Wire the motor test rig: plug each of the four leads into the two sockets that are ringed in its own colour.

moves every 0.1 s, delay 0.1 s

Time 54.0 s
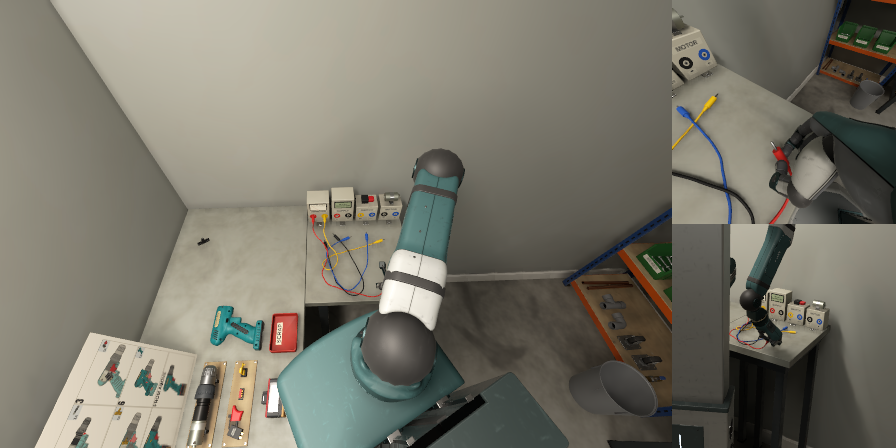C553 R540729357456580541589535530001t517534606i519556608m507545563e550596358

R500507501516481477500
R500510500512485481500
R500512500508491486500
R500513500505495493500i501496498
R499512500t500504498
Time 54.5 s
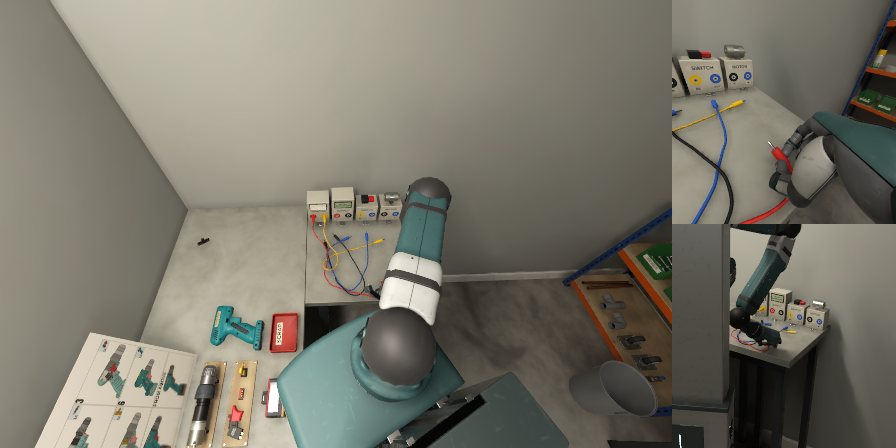C553 R540734358470583548583497556001t518535606i519556608m507545563e550617359

R499509500t500503499i500497498
Rt500501500i500498499m500499502
R500502500m500499503
Rt500502500i501497499
Rt500503499i501496498
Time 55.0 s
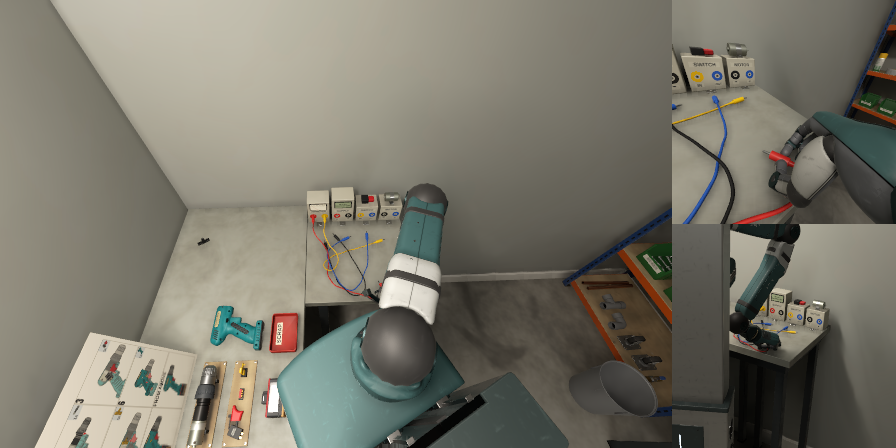C553 R540736358471582548582496557001t518534606i519557608m507544565e550622359

R500501500t500504499m500500499
Rt500507497i501494496
Rt500513493i502487492m499500500
Rt502520488i504481487
R500498500t502522487i504480485m500501499
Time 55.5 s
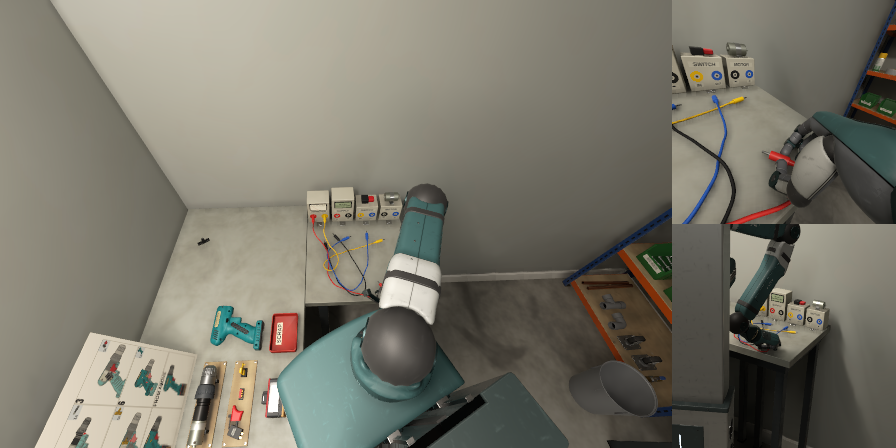C553 R540736358471582548582496557000t518535606i520556608m506544565e550622359

R500494501i503479485
R498487503500500501500t503522486
R495479507500500502500t503518489i504482487m500500498
R490470515499499506500t502514492i503485490m500501497
R484465523498500509500t501510495i502489493
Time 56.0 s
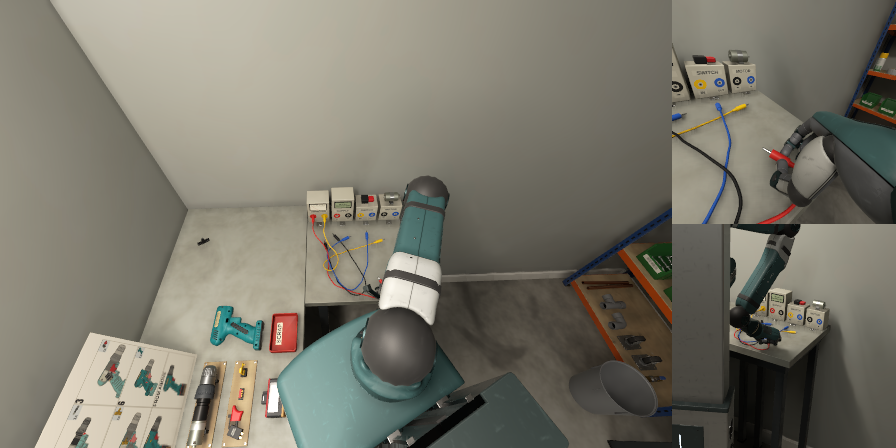C553 R539730359469582548582498557000t517536606i519556608m506545563e549616360

R479466531496501513500m500500499
R474472536494502516500t502512494i503487492m500499501
R470481541493504517500i503488492
R468488544492506518500t502512493
R468495546490508517500t502514492i504485490
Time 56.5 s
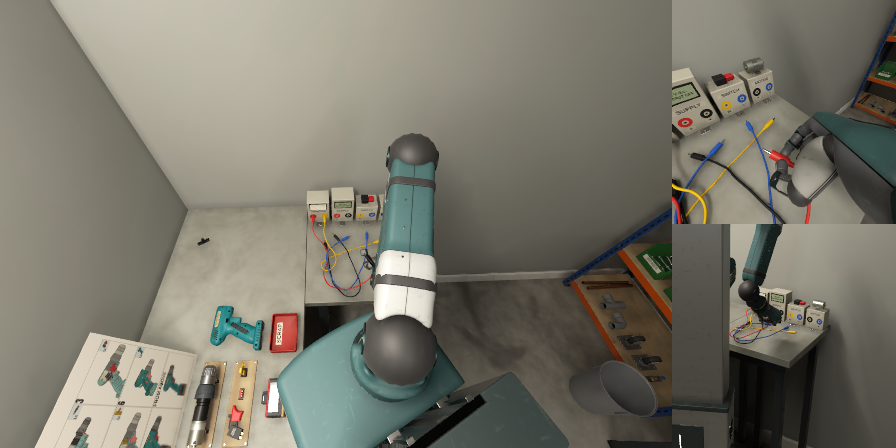C553 R526716377450575543582524552000t518536606i518556608m506545562e535588360

R468498546489509516500t502517490i504484488
R468500545489510515500t502519488i504482486
R468500545489512514500t503521487i505480485
R468503545488513512500t503521486i505479484
R468506544488513511500
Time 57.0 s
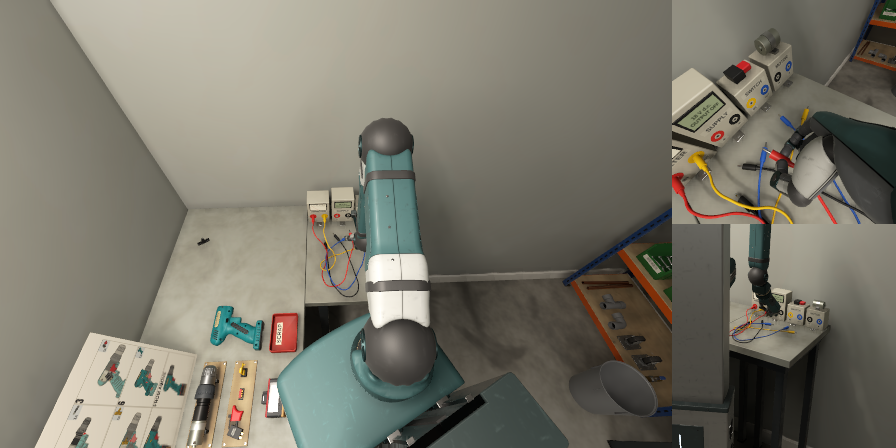C553 R509715401439568540579554530000t517536606i519556608m506545562e520578357

R472511539489513509500
R477516533490511507500
R486520523494507504500
R493522513497504502500
R499518505
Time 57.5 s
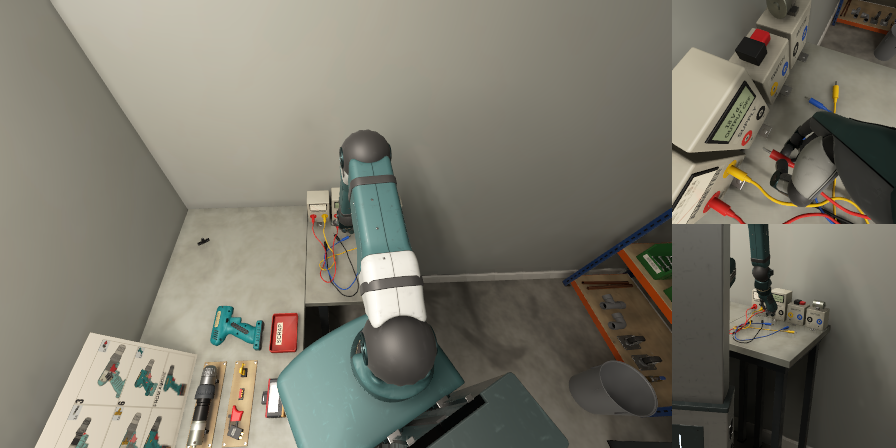C553 R498723417438567541575566506000t517536606i519556608m506545562e512586359

R500512502t502518489i504482486
R501506501t502514492i503485490m500501499
Rt501510495i502489493
Rt501509495
hold
